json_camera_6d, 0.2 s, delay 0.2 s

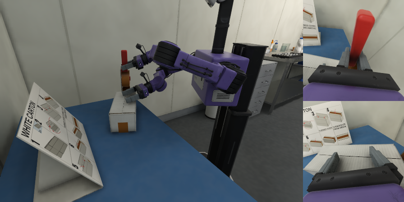R -144 -25 876, -91 37 -20, -34 -40 85, 94. L -171 -210 948, -94 31 11, -8 -53 84, 26. Base. Camera 473, 1 -91 -42
{"right": {"position": [-0.144, -0.025, 0.876], "rotation": [-0.234, -0.841, -0.488, -0.345, -0.397, 0.851], "gripper": 0.094}, "left": {"position": [-0.171, -0.210, 0.948], "rotation": [-0.320, -0.787, -0.528, -0.082, -0.532, 0.843], "gripper": 0.026}, "base": [0.000, 0.000, 0.000]}

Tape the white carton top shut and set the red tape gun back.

{"right": {"position": [-0.146, -0.016, 0.879], "rotation": [-0.261, -0.830, -0.494, -0.346, -0.397, 0.850], "gripper": 0.094}, "left": {"position": [-0.172, -0.211, 0.941], "rotation": [-0.318, -0.807, -0.498, -0.083, -0.499, 0.863], "gripper": 0.000}, "base": [0.000, 0.000, 0.000]}
